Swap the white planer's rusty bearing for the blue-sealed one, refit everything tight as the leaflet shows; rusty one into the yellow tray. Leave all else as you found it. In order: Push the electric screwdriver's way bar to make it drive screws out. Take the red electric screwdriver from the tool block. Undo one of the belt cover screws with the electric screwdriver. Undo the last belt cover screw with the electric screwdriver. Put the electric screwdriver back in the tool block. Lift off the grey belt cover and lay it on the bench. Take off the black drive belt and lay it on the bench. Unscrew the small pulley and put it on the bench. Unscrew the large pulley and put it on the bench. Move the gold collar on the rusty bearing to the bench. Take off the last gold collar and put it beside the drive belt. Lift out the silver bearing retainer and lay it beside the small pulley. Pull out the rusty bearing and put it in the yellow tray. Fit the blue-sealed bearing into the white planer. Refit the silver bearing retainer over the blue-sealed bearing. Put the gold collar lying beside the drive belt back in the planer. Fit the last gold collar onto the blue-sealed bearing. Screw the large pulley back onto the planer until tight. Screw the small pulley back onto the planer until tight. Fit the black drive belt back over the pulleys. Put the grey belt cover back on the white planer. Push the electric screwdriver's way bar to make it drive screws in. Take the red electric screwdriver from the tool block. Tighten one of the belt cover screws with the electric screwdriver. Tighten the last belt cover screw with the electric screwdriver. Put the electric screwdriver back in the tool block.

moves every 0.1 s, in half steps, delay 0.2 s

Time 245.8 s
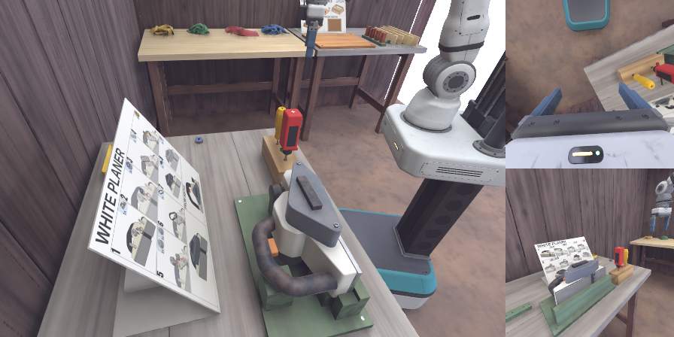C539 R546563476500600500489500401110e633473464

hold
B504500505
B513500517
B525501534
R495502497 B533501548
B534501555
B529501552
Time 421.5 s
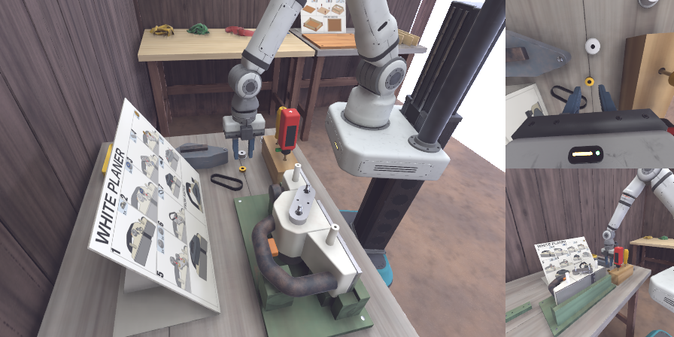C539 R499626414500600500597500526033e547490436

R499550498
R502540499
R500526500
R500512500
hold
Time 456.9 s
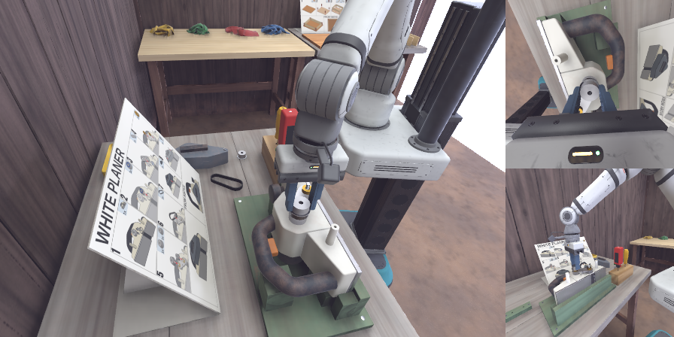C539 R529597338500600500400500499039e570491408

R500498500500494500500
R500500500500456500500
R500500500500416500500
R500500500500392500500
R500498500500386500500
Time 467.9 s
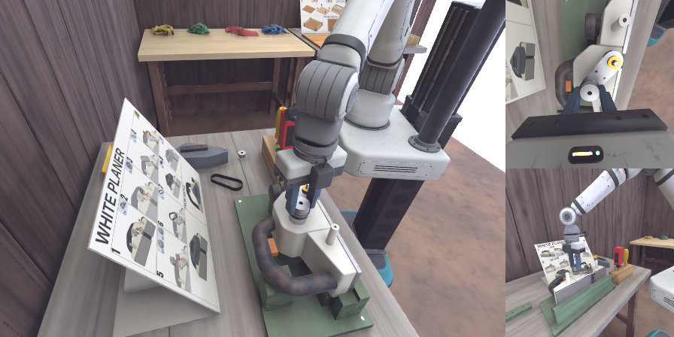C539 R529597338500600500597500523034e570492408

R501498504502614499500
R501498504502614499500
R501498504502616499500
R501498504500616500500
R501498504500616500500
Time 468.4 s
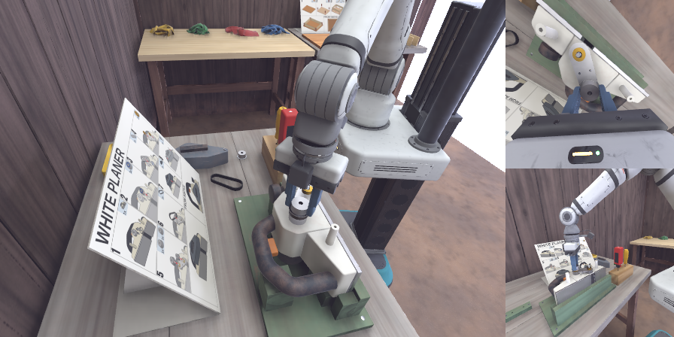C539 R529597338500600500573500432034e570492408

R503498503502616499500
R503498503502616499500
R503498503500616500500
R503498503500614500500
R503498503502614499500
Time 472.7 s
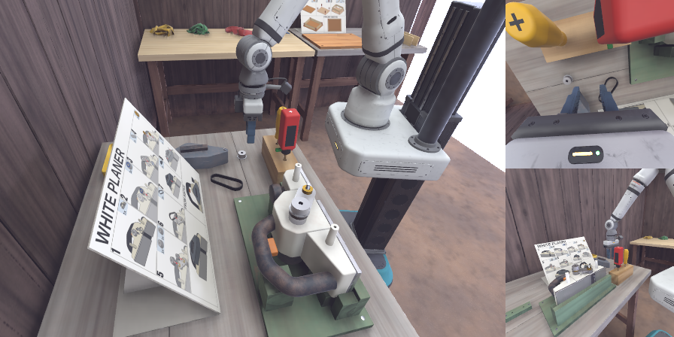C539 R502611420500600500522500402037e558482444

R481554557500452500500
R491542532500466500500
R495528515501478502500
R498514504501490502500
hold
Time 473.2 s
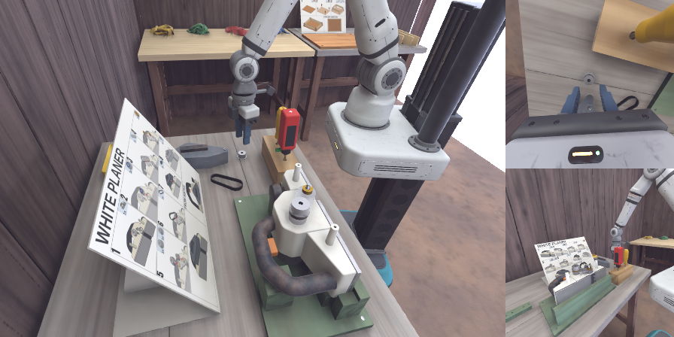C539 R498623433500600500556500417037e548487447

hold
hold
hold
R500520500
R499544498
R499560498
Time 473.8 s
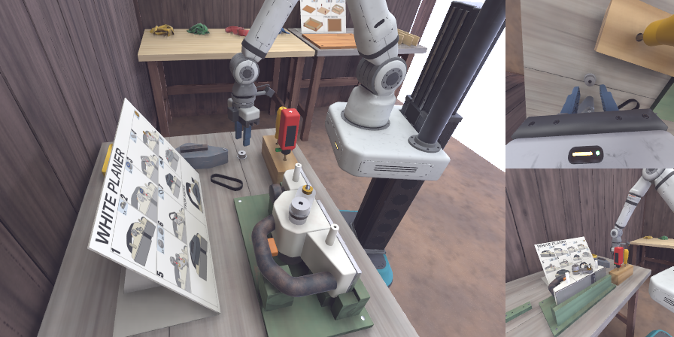C539 R498624433500600500557500418037e547488447

R499560498
R501546502
R500530500
R500514500
hold
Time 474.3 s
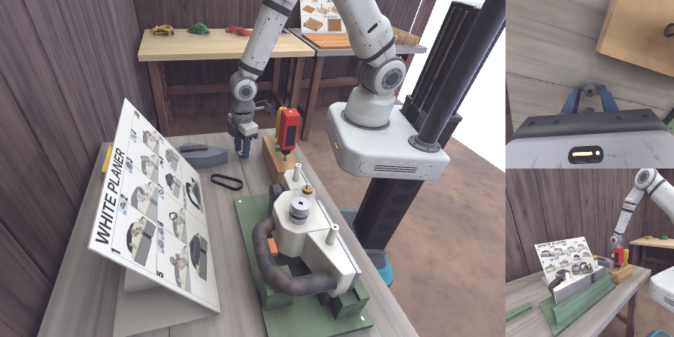C539 R497637433500600500557500418037e538495444

hold
R500498500500500500463
hold
hold
hold
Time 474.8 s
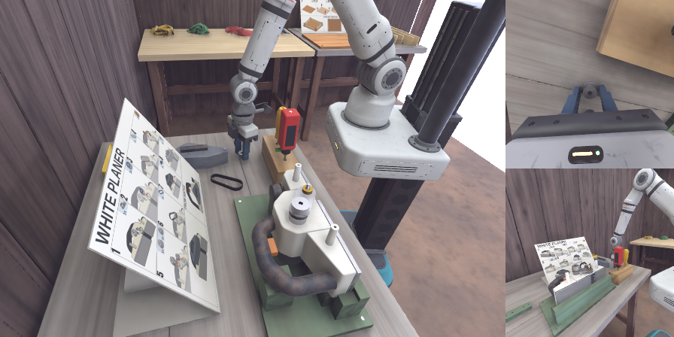C539 R497638433500600500557500418025e538495444

hold
hold
R502478496500486500500
R504454489500468500500
R508428472500444500500
R513416454500426500500
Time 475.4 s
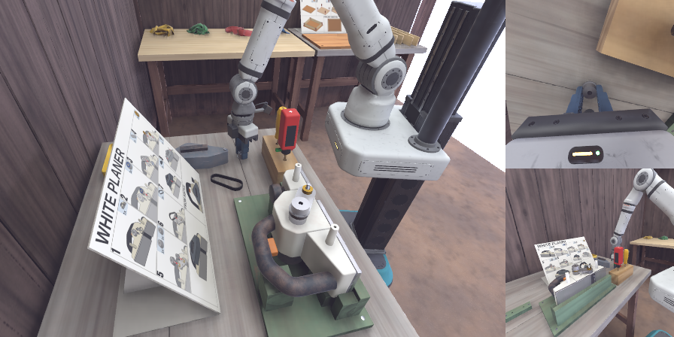C539 R497635432500600500562500422024e541493444

R515408439500416500500
R517408432500412500500
R516410427500412500500
R516414425499412498500
R519414422499412498500
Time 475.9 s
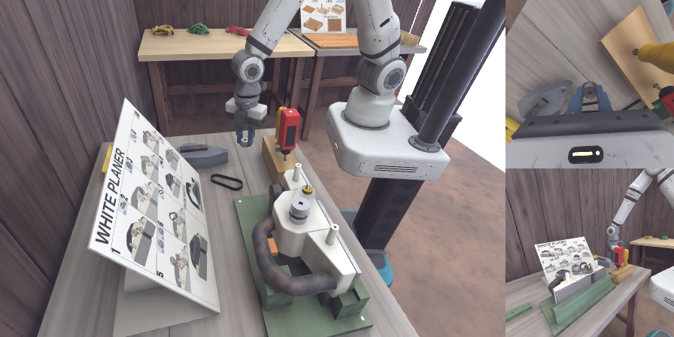C539 R501614419499600500597501477024e558483442

R519416422499412498500
R524418421500410500500
R527424418500408500500
R534430414500406500500
R539438410499404498500
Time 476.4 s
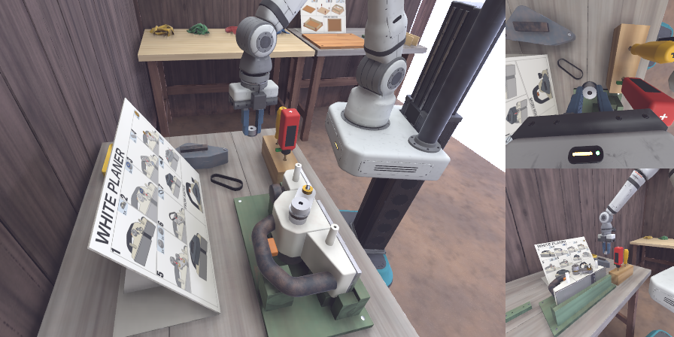C539 R506593400500600500586500551024e570478440

R546448407499404498500
R552458407499404498500
R557470410500408500500
R557482416500416500500
R553492427499428498500
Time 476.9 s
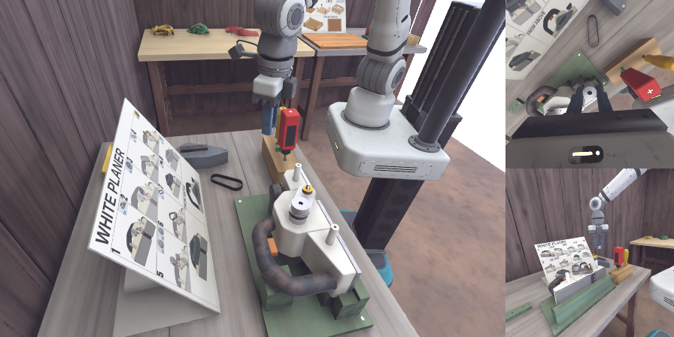C539 R517580378500600501521499598024e576477435

R548500434499436498500
R550510435499430498500
R553520433499420498500
R543532446499424498500
R526540466497440500500
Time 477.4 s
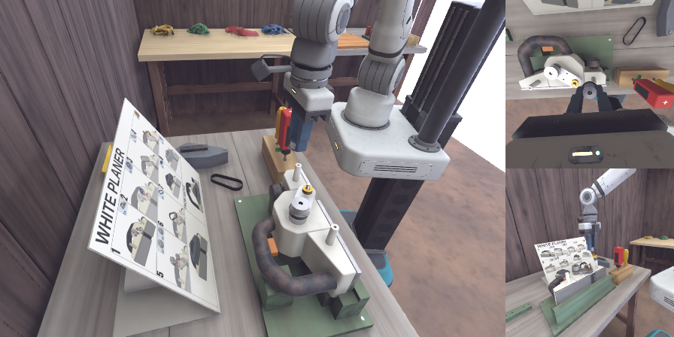C539 R530579360500600501458499591024e578479427

R511536485497466500500
R503528497500486500500
R500514500
hold
hold
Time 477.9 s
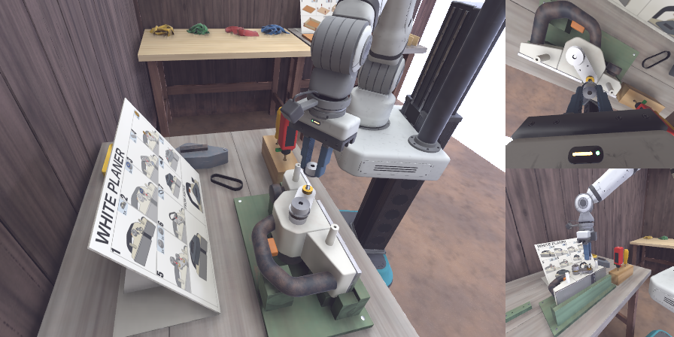C539 R535587354500600500428500569024e577482422

hold
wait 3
R501516502
R503534503
R503542503
R501536502
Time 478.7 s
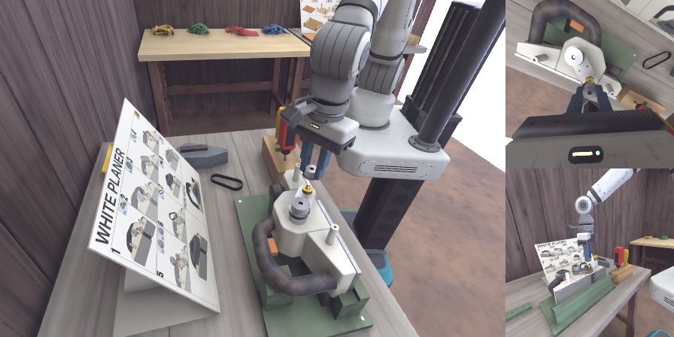C539 R535590354500600500428500570024e577482421

R501526502
R500520500
R500512500
hold
hold
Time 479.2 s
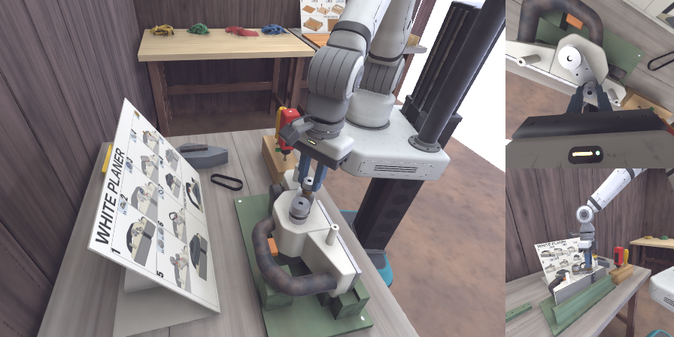C539 R536596354500600500428500570024e575484419

R500504500500542500500
R500504500500586500500
R500504500500614500500
R500504500500616500500
R498504501500616500500
R500504503500616500500
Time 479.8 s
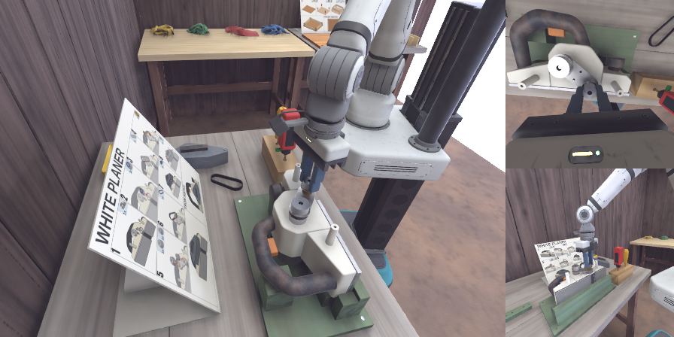C539 R536596354500600500477500597024e575484419

R500504503500616500500
R500504503500616500500
R500504503500616500500
R500504503502616499500
R500504503502616499500
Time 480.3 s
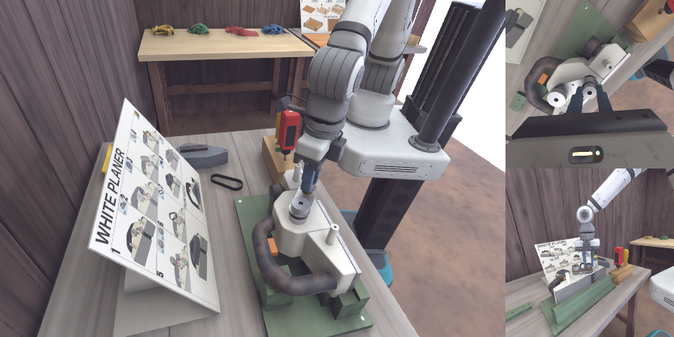C539 R536596354500600500568500573024e575484419

R501504504500616500500
R501504504500616500500
R501504504502616499500
R501504504502616499500
R501504504502616499500
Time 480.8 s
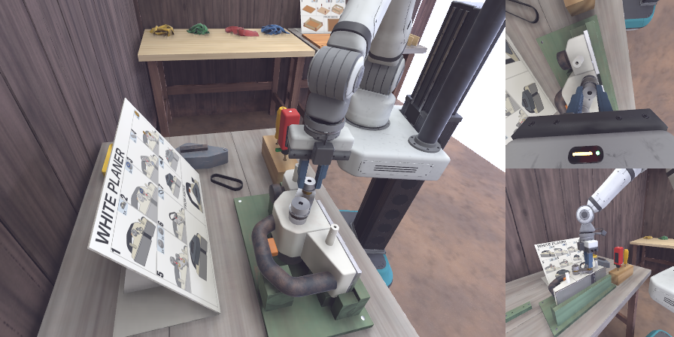C539 R535596353499600500599500484024e575484419

R503504503502616499500
R503504503502616499500
R503504503500616497500
R503504503500618497500
R503504503500618500500
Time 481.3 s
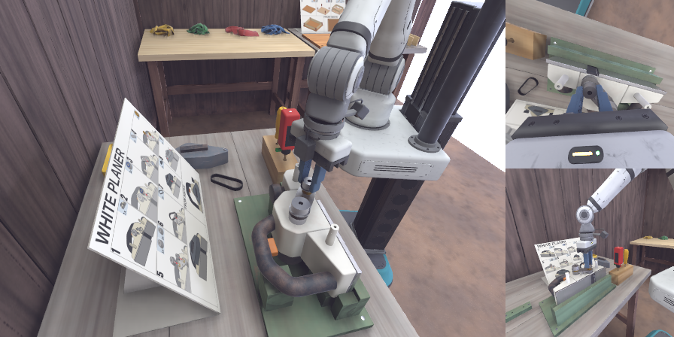C539 R535597354499600500541500409024e575484419

R503504503500616500500
R504504502500616500500
R504504502500616497500
R503502500499616498500
R503502500499616498500
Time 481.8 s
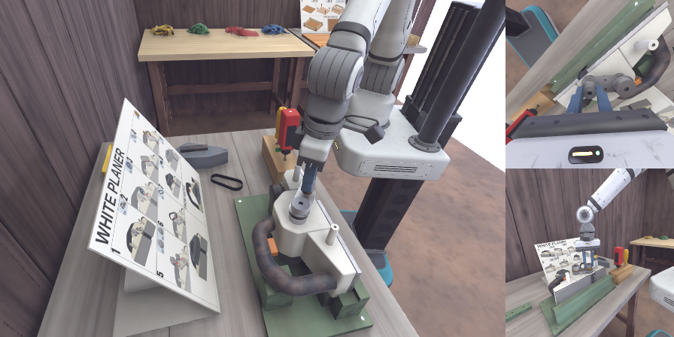C539 R535597354499600500446500416024e575484419

R503502500500616500500
R503502500500608500510
R503502500500572500507
R501502502500532500500
R500500500
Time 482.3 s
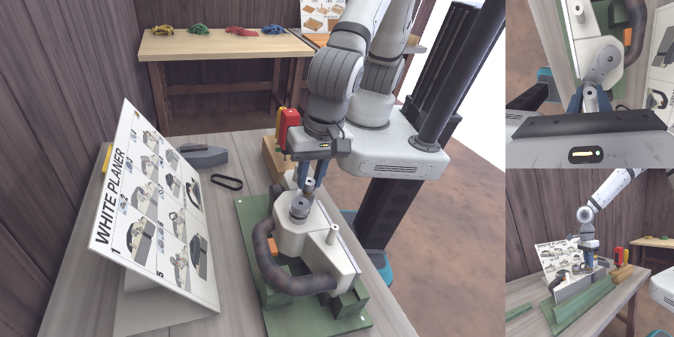C539 R535597354500600500400500495030e575484419

R500500500500494500500
R500500500500456500500
R500500500500416500500
R500500500500392500500
R500500500500386500500
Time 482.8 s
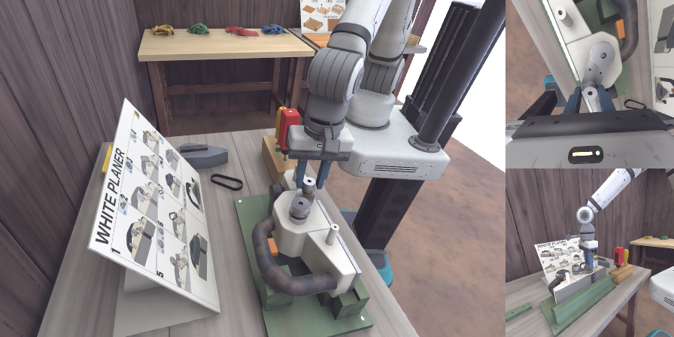C539 R536597354500600500403500474031e575484418

R500500500500386500500
R500500500500386500500
R500498500500386500500
R500500500502386499500
R500500500502386499500
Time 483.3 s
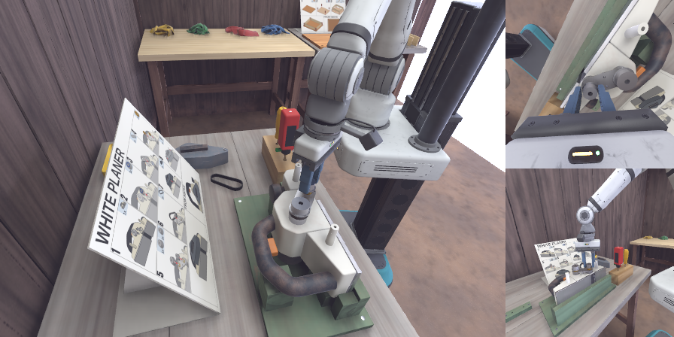C539 R535597354499600500458500409031e575484419

R500500500500386500500
R500498500499386498500
R501498502500386500500
R500500500500386500500
R500500500500386500500
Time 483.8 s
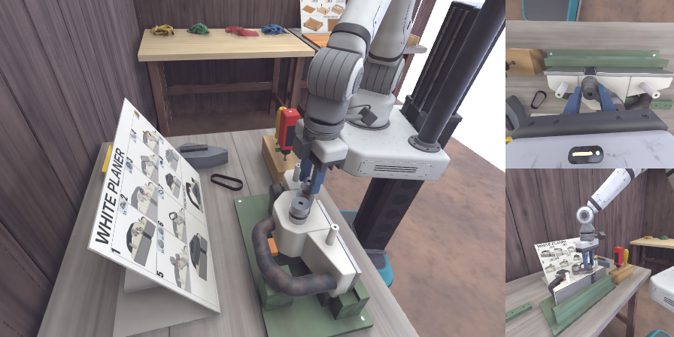C539 R536597354500600500553500415031e575484418

R500500500500386500500
R500500500500386500500
R500500500500386500500
R500500500500386500500
R500500500500386500500
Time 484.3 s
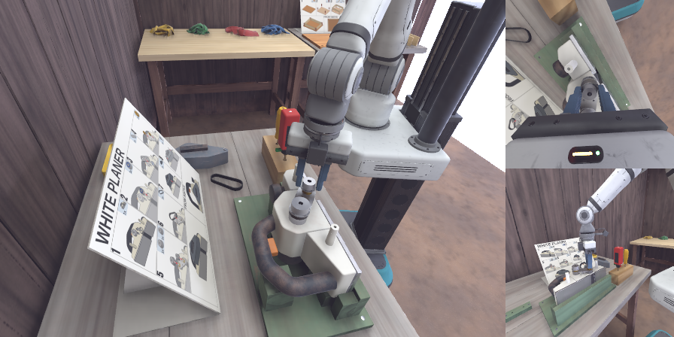C539 R536597354500600500600500497031e575484418

R500500500500386500500
R500500500500386500500
R500500500500386500500
R500500500500388500500
R500498500499394498500
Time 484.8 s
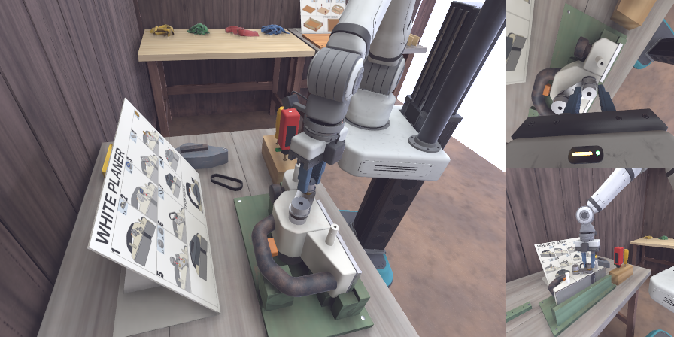C539 R536597354500600501558500581031e575484418

R500498500499430498500
R500496500498470501500
hold
R501498502500500500500
hold
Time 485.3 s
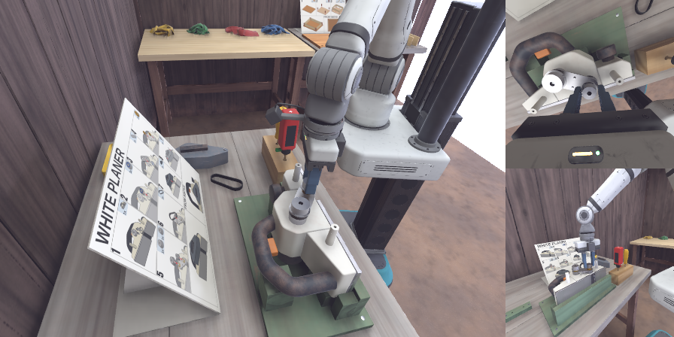C539 R535597354500600500501500600031e575484419

R500500500500500500483
R500500500
hold
hold
hold
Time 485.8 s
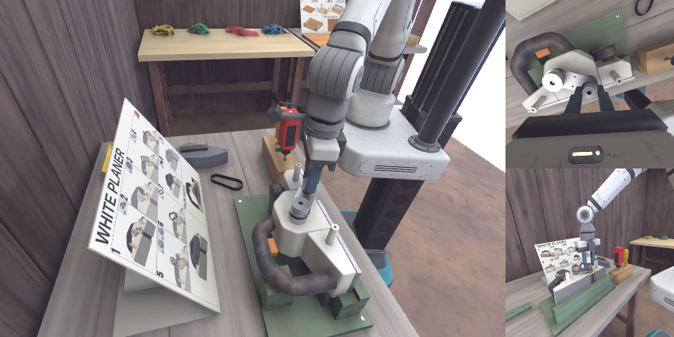C539 R536597354500600500501500600025e575484419

hold
R498500501502544499500
R498500501502588499500
R500500503500614500500
R500500503500614500500
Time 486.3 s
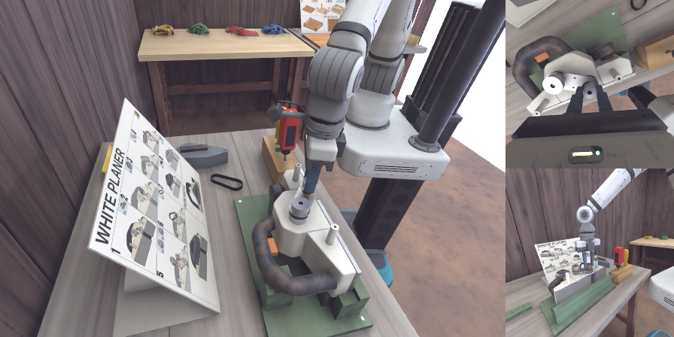C539 R536597354500600500528500596025e575484419

R500500503502614499500
R500500503502616499500
R500500503502616499500
R500500503502616499500
R501500504502616499500
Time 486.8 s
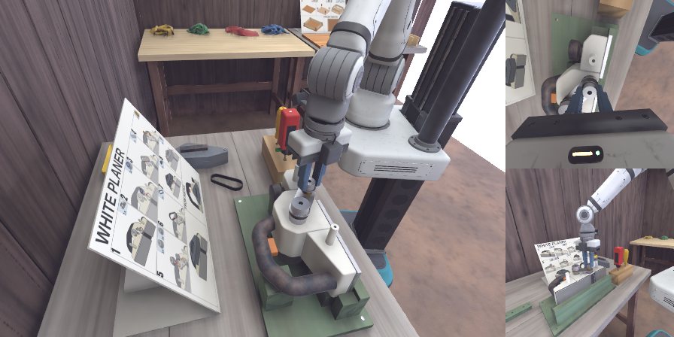C539 R535597354500600500595500530025e575484419

R501500504502616499500
R501500504502614499500
R503500503502614499500
R503500503502616499500
R503500503500616500500
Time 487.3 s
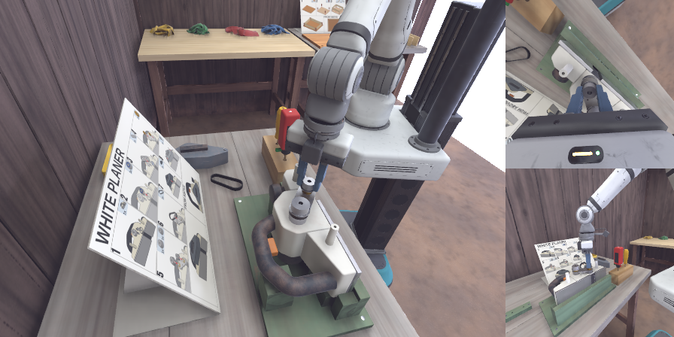C539 R535597354499600500578501438025e575484419

R503500503499616498500
R503500503499616498500
R504500502500616497500
R504498502502614499500
R504498502500614500500
